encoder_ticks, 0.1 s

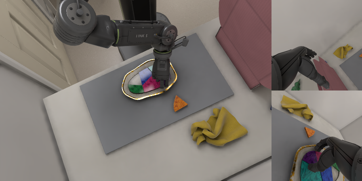R joints 89 28 -126 110 42 -77 130, 489 -131 40, 0 0 -100, 87 -49 0, 49, tips 13 9 104, 20 70 105, 5 70 105, -8 34 55, -18 33 50. L joints 133 33 -115 99 92 -68 64, 558 111 402, 0 0 -100, -100 0 0, 81, tips 13 10 103, 18 -89 104, 3 -90 105, -11 -90 102, -24 -88 86. Torso joints 745. Base. Camera 715 -275 813, -28 2 -96, 41 91 -10
3063,2363,618,3296,2522,1169,3522,49,13,9,104,20,70,105,5,70,105,-8,34,55,-18,33,50,3562,2422,738,3172,3093,1278,2781,81,13,10,103,18,-89,104,3,-90,105,-11,-90,102,-24,-88,86,745,0,0,2048

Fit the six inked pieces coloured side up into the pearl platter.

3114,2372,592,3315,2522,1220,3476,55,13,5,104,19,74,105,5,74,105,-8,34,55,-18,33,50,3562,2422,738,3172,3093,1278,2782,81,13,10,103,18,-89,104,3,-90,105,-11,-90,102,-24,-88,86,746,0,0,2048
